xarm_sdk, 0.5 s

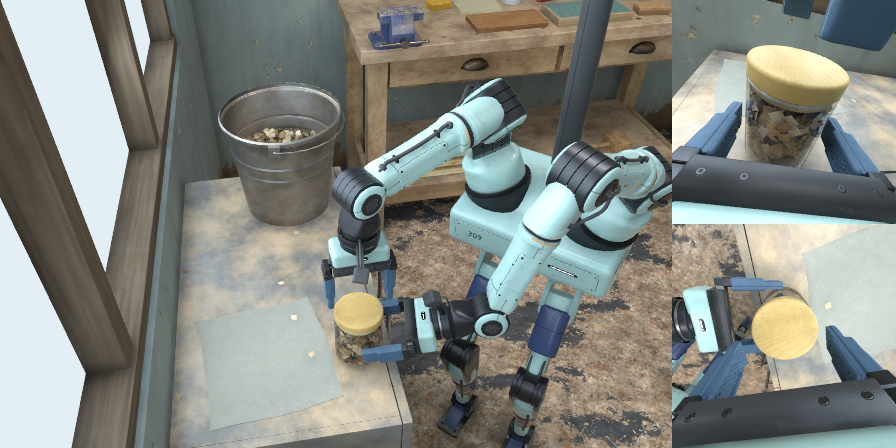R 475 -150 959, 0 0 -100, 73 -68 0, 94. L 467 -135 856, 56 -80 -22, -82 -57 2, 94. Camera 1086 274 1748, -61 -47 -64, -59 81 -3
right.set_servo_cartesian([475.2, -149.6, 959.3, 179.9, 0.0, 47.2])
right.set_gripper_position(850)
left.set_servo_cartesian([467.1, -134.6, 856.0, 175.1, -77.5, -50.2])
left.set_gripper_position(850)

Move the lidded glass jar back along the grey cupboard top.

right.set_servo_cartesian([475.3, -149.9, 959.5, 180.1, 0.2, 112.8])
left.set_servo_cartesian([432.7, -47.8, 873.5, 175.4, -77.4, -45.4])
